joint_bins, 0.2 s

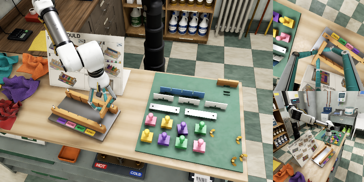R joints 31 101 -58 88 -79 64 -40, 334 -627 127, 0 1 -100, -89 -46 0, 28, tips 0 -9 200, 23 11 199, -23 11 199. Torso joints 496. Base. Camera 898 -879 914, -51 39 -76, 66 75 -6

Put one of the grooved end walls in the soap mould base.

126 125 126 123 129 126 128 19 128 128 128 128 128 128 128 128 128 128 128 128 128
